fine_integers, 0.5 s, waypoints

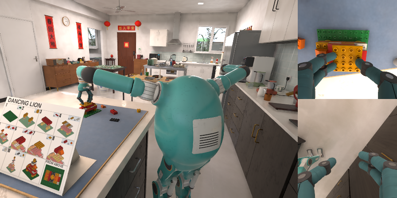R 362 -661 121, -1 -1 -100, -4 -100 1, 45, tips 0 -32 146, 12 30 146, -12 31 147. L 457 571 104, 2 -1 -100, -62 78 -2, 37, tips 0 25 145, 12 -30 147, -12 -30 146. Base. Camera -742 542 502, 88 -36 -31, -36 -93 4
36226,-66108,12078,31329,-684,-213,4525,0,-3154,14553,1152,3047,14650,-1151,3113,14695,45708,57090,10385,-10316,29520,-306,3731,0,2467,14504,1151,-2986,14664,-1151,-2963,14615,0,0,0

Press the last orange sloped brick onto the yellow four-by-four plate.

36279,-66051,11974,31327,-682,-226,4488,0,-3149,14558,1152,3013,14643,-1152,3141,14665,45955,56684,11760,-9531,29821,-311,4766,0,3137,14497,1152,-2945,14614,-1151,-3069,14607,-10,14,2
